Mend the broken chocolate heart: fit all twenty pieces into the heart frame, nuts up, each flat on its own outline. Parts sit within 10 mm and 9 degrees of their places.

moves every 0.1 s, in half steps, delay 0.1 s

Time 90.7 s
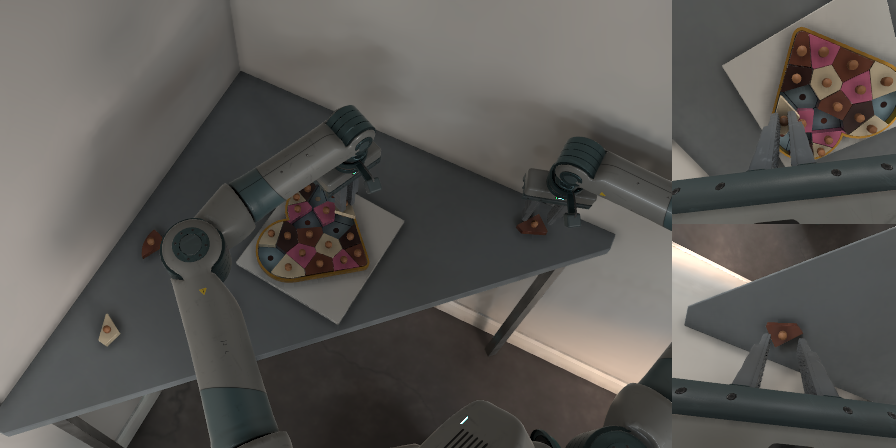C564 R616834413501599510402499518034e683767355 L516831419500600500422500437013e453767361

R500536500 L499534498
R499528498500500500500 L498528497
R500518497 L498522497
L498516497
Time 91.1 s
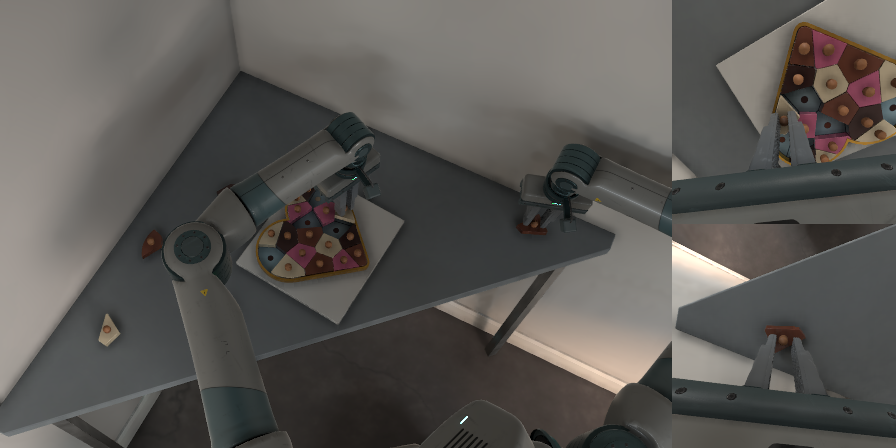C564 R617840414502599511402500517024e683770355 L516837419500600500422500437013e453771361

R498504497500500500486 L499510498
R498500497 L499504498
R498498497500500500496
hold
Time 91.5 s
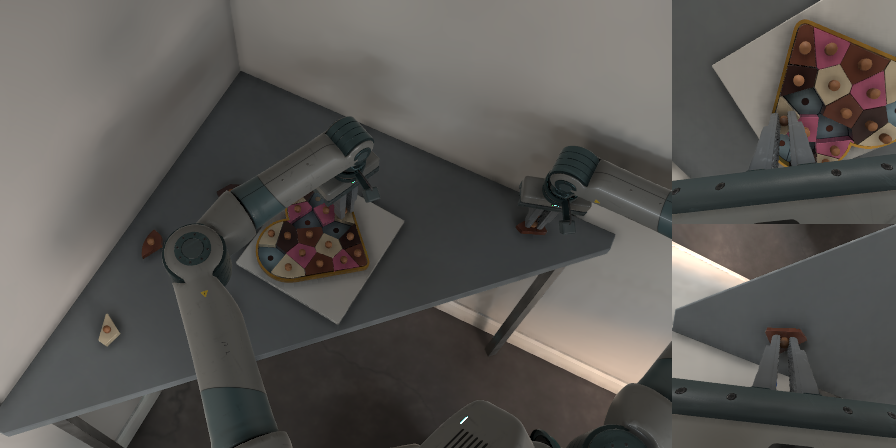C564 R617842413502599511402500518013e683770355 L516839419500600500422500437013e453772361

L499500498500500500512
hold
hold
hold
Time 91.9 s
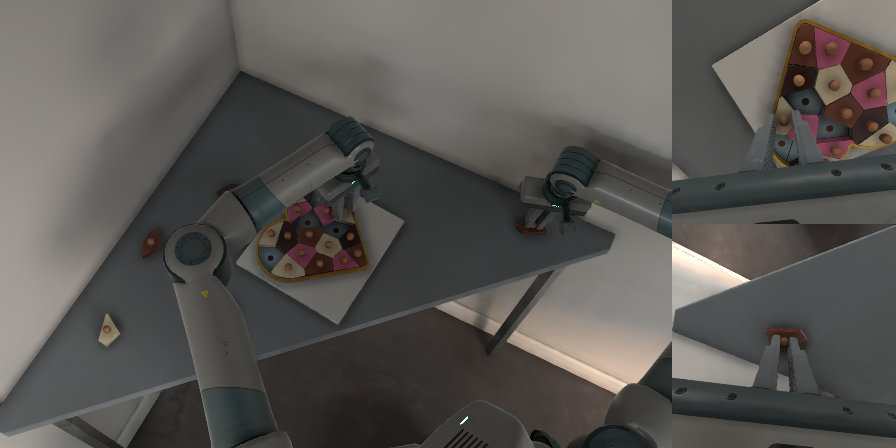C564 R617842413502599511402500517013e683770355 L516839419500600500422500437025e453772361

R499496498 L498494497
R499484498 L498478497
R499470498 L498462497
R492454499 L493458497
R483446497 L486464495
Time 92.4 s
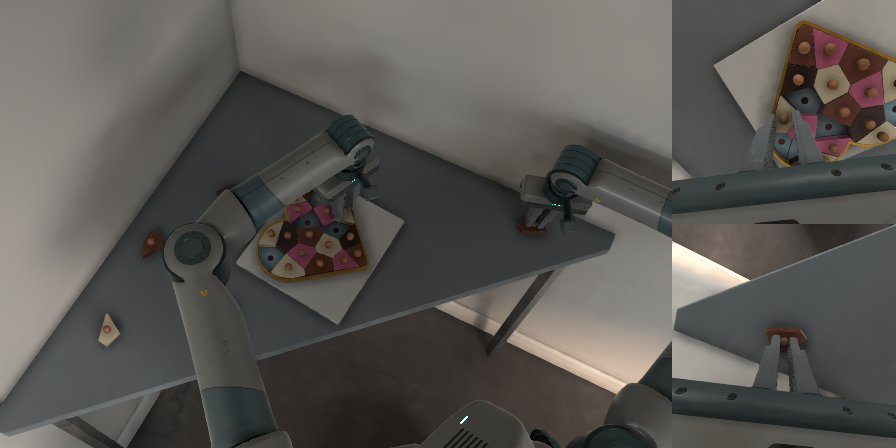C564 R617840413502599510402500518013e683770355 L516837419500600500422500437025e453771361

R460448499 L467476492500498500500e480486492
R436454500499498498500 L447484489500494500540e461486484
R404464497499496498500 L419490484500492500540
R378470499500494500500e415478566 L398494482500490500540
